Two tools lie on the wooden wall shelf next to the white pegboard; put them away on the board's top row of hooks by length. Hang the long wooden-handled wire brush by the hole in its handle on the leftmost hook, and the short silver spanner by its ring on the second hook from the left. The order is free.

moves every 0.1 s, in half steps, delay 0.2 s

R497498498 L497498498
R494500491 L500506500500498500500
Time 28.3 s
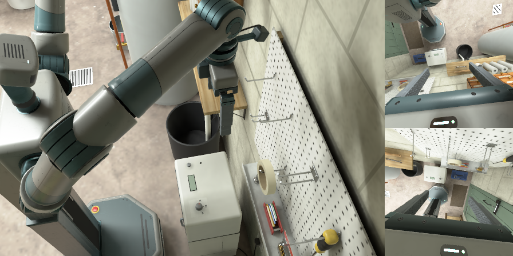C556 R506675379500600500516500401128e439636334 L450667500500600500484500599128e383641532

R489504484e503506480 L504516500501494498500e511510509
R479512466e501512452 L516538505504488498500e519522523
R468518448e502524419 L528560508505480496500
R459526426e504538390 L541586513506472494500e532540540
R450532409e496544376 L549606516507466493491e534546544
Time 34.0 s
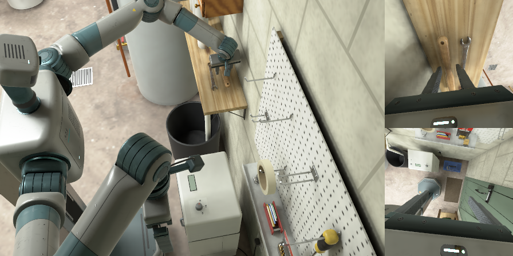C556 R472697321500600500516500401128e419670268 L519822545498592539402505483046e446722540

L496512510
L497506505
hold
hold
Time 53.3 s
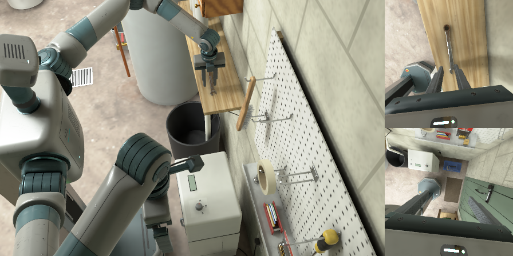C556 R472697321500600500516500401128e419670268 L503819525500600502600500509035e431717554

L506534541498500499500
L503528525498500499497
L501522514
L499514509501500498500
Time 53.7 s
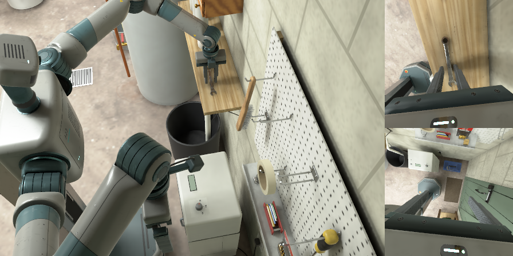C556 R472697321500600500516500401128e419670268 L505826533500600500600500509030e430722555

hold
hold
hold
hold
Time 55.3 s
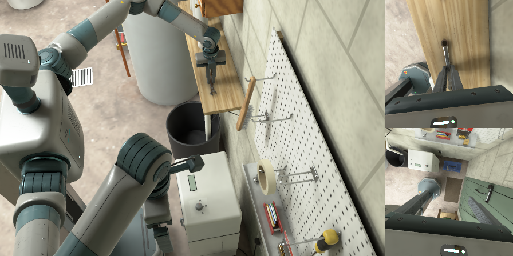C556 R472697321500600500516500401128e419670268 L504825532500600500600500509013e430722555

L479440400
L477436385
L475434377500504500500
L476430375503506499500
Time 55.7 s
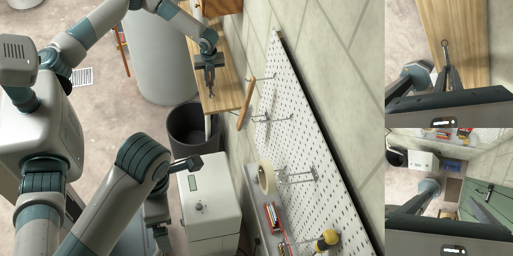C556 R472697321500600500516500401128e419670268 L501816516501600501600499509013e431715554

L478426374505514496500
L481424378509520494500e540442450
L483422377512528491500e543434442
L484420380515534491500
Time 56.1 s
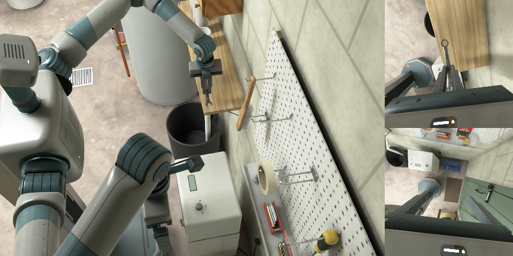C556 R472697321500600500516500401128e419670268 L499806499503600503600497503013e436708548

L486418381517538487500
L489418383517540487500
L489418383518540485500
L492416383518542485500e544430405
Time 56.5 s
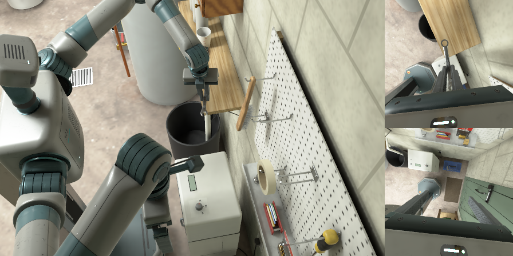C556 R472697320500600500516500401128e419670268 L496792477512599512598490481013e442696537

L492416383518542485500e539428397
L495414382518542485500e534426394
L495414385518542485500
L495412385518542485500
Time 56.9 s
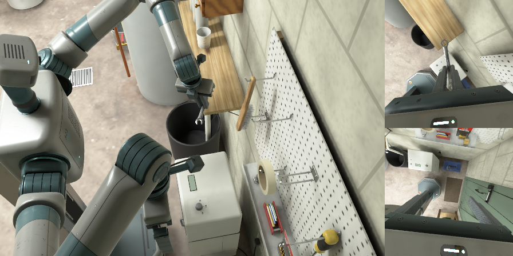C556 R472697320500600500516500401128e419670268 L496780461522596517591486460013e449685522

L497410386518542485500
L498410384518540485500
L501408383518540485500e503438387
L503408384518540485500e496440387
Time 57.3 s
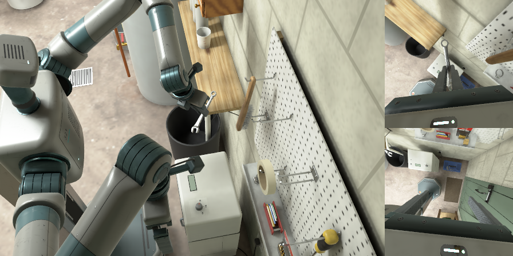C556 R472697320500600500516500401128e419670268 L496764440535591521576485437013e451674505

L503406384518542485500
L504406385519542484500
L508404388519542484500
L510404387519542484500
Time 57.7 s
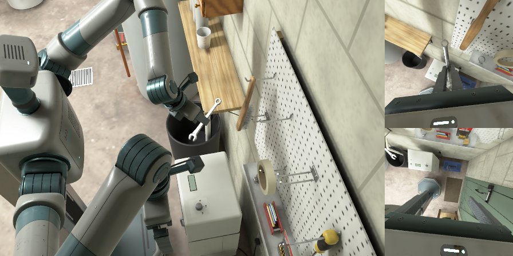C556 R472697320500600500516500401128e419670268 L497752423546586521561487422013e450664488

L517402388518542485500
L520400390518542485500
L529398396518540485500e478470421
L538400404517538484500e478476428
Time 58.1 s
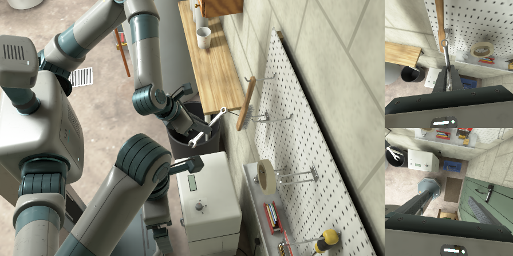C556 R472697320500600500516500401128e419670268 L499736405557580518540492409013e447658474

L544406417513532487500
L546416432512528488500
L541434452508520491500
L531452472506514494500
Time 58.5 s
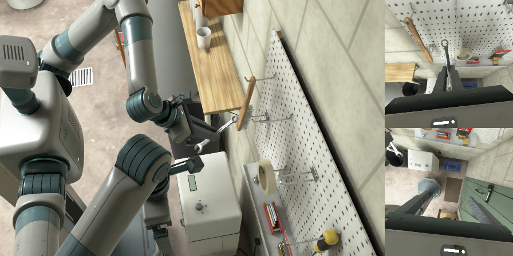C556 R472697320500600500516500401128e419670268 L506722390565575514522498403013e444655463

L517472487
hold
hold
hold
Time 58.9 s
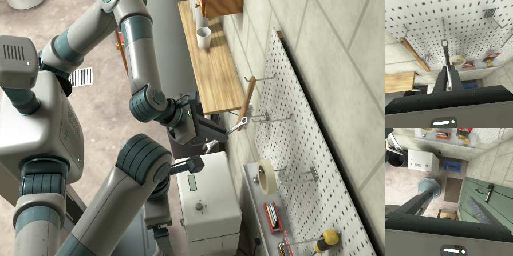C556 R472697321500600500516500401128e419670268 L510716386567573512516500401013e443655461

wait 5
L495498504
hold
hold
hold
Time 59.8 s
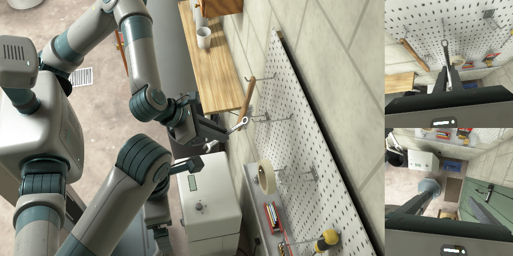C556 R472697320500600500516500401128e419670268 L510716386568573511516500401013e443655461

L500494504499500502500
L507492504498500503500
L516486508496502510500
L524482507494502513500
L528482508495502516500
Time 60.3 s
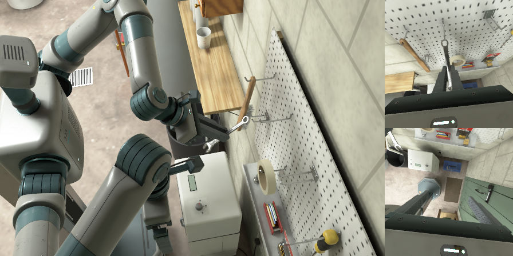C556 R472697320500600500516500401128e419670268 L511715387566574511516500401013e444655462

L528488508494502513500
L524502507
L519514507500500500500
L516522505501500494500
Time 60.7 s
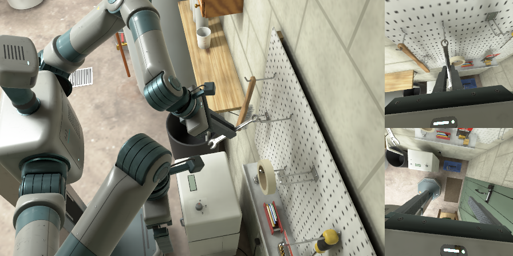C556 R472697321500600500516500401128e419670268 L516713388560580508515499401013e447658463

L514524504502500489500
L514524504502500485500
L515522507504500479500
L515522507504500474500
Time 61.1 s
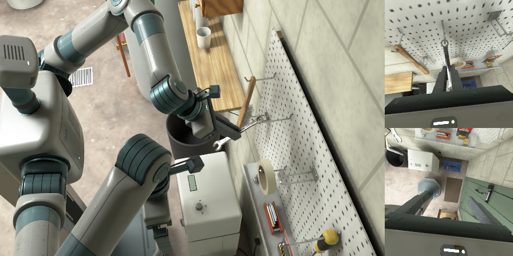C556 R472697320500600500516500401128e419670268 L519717388563577509515499401013e448660463

L515520507504500470500
L516518505505500468500
L516516505505500468500
L517514506505500468500
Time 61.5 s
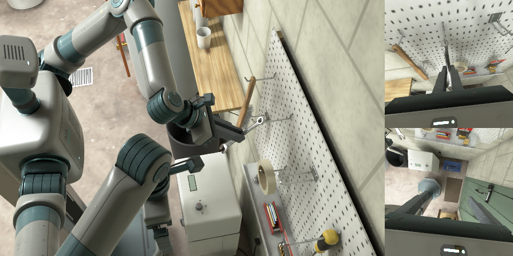C556 R472697321500600500516500401128e419670268 L523722389576564511515499401013e448659462

L519514507505500468500e500502474
L522512506505500468500
L522510506505500468500
L522508506505500468500
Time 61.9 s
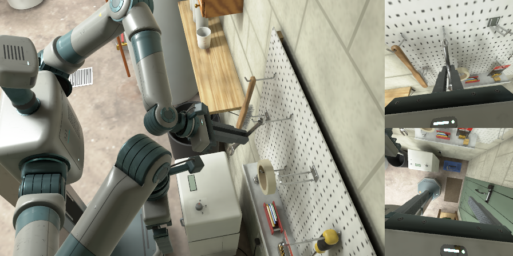C556 R472697320500600500516500401128e419670268 L526724389585552512515499401013e447659458

L524508507505500468500
L525508506506500466500
L524508507506500466500
L526506507505500468500e523538474
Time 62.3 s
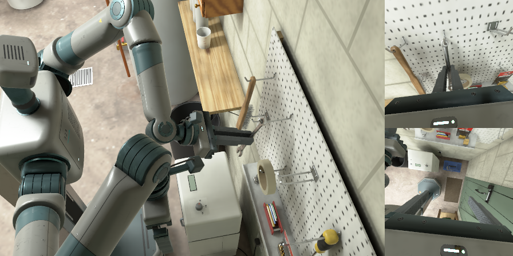C556 R472697320500600500516500401128e419670268 L531726390592536514515500401013e448662454

L526504507504500470500e531550484
L528504508503500472500e532552487
L530504509504500470500e528548482
L530502509503500472500e526546481
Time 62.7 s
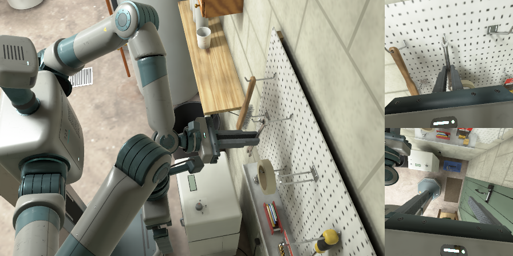C556 R472697320500600500516500401128e419670268 L536727391597518515515500401013e452668451

L528502508504500474500e525546485
L522500506504500479500e525546494
L513500506502500485500e523542500
L507500504
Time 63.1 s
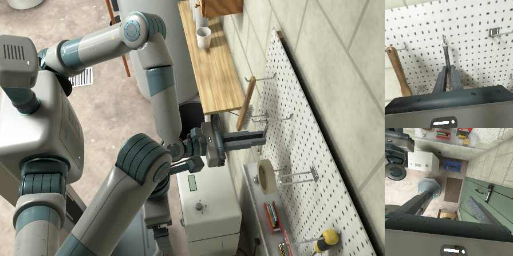C556 R472697320500600500516500401128e419670268 L541728392599505515515500401013e456674449

L501498503500500496500
L498496503
hold
hold
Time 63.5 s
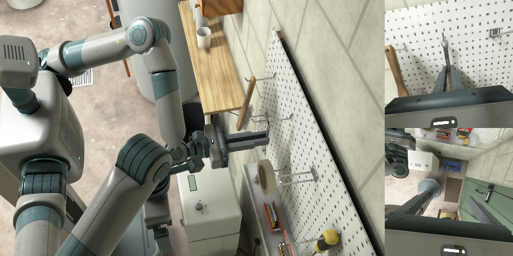C556 R472697321500600500516500401128e419670268 L542728392599501515515500401013e457677449

hold
L496498502500500500525
hold
hold
hold
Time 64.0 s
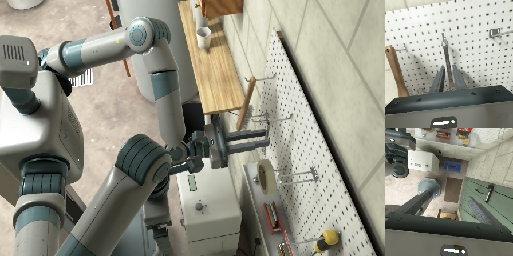C556 R472697320500600500516500401128e419670268 L542728392599501515515500401038e457677449

L492498502
L483498501
L463498499
L440498499
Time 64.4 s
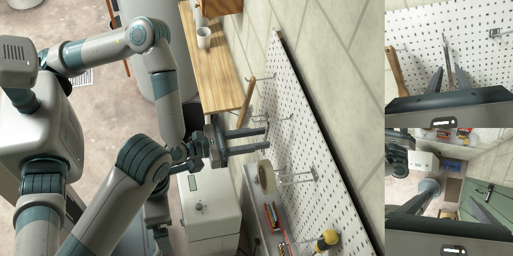C556 R472697320500600500516500401128e419670268 L541728392599501515515500401038e457677449

L415498497
L397498500e486480484
L389498502e483478482
L393498507e484480483
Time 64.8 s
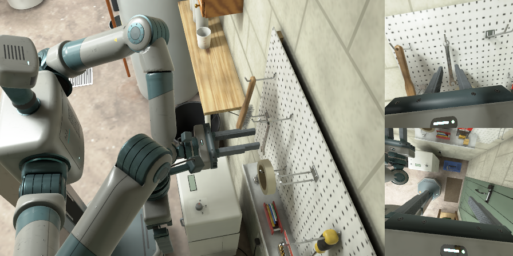C556 R472697320500600500516500401128e419670268 L528728391599501514514500401038e456675449

L410498509e488486486
L433498510
L457498509
L475498506
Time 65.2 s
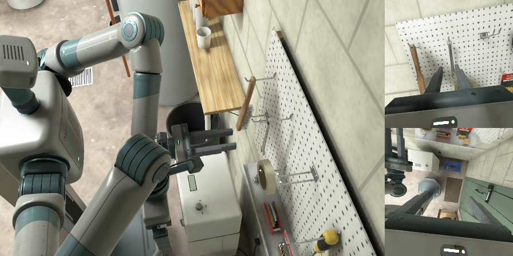C556 R472697320500600500516500401128e419670268 L515728392599501514514500401038e453671447

L488498504
hold
hold
hold
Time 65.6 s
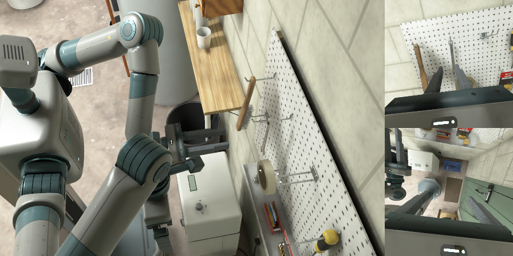C556 R472697320500600500516500401128e419670268 L513728392599501515515500401038e453671446

hold
hold
hold
hold
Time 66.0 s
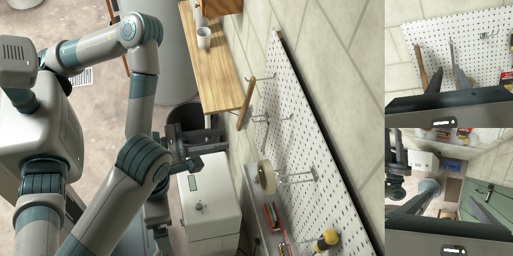C556 R472697320500600500516500401128e419670268 L513728392599501515515500401038e453671446

hold
hold
hold
hold
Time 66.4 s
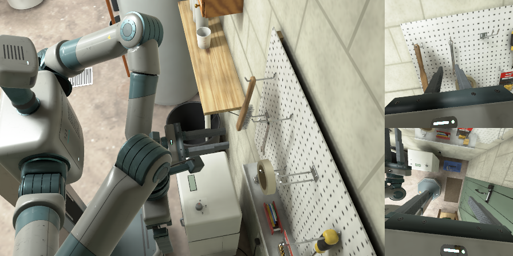C556 R472697320500600500516500401128e419670268 L513728392599501515515500401038e453671446

done
